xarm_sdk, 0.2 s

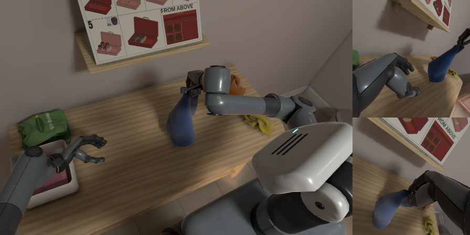R 515 -144 1116, 5 -2 -100, 95 -30 5, 0, tips 18 44 121, 25 59 124, 6 56 123, -13 53 121. L 505 218 974, -30 -81 -50, -94 35 -1, 49, tips 17 -14 124, 27 -80 125, 6 -80 125, -16 -80 121. Base. Camera 66 227 1757, 48 -34 -81, -46 -88 10
right.set_servo_cartesian([515.4, -143.7, 1115.7, 177.0, 0.0, 72.5])
right.set_gripper_position(0)
right.move_thumb(17.9, 43.9, 120.9)
right.move_index(24.6, 58.6, 124.1)
right.move_middle(5.6, 56.5, 123.3)
right.move_ring(-13.1, 52.6, 121.0)
left.set_servo_cartesian([504.7, 217.6, 973.9, -179.3, -59.7, -110.8])
left.set_gripper_position(438)
left.move_thumb(17.1, -14.0, 123.7)
left.move_index(26.6, -79.9, 124.7)
left.move_middle(5.6, -80.1, 124.8)
left.move_ring(-15.6, -80.2, 120.7)
base.move(0.0, 0.0, 0.0)

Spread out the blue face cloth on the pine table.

right.set_servo_cartesian([511.9, -115.1, 1125.5, 177.0, 0.0, 80.0])
right.move_thumb(21.2, 70.6, 105.9)
right.move_index(22.5, 38.4, 115.0)
right.move_middle(5.6, 47.9, 119.3)
right.move_ring(-13.2, 52.5, 121.0)
left.set_servo_cartesian([504.7, 217.6, 973.8, -179.3, -59.7, -110.8])
left.set_gripper_position(441)
left.move_thumb(17.3, -14.1, 123.7)
left.move_index(26.5, -80.2, 124.7)
left.move_middle(5.6, -79.8, 124.8)
left.move_ring(-15.5, -80.5, 120.7)
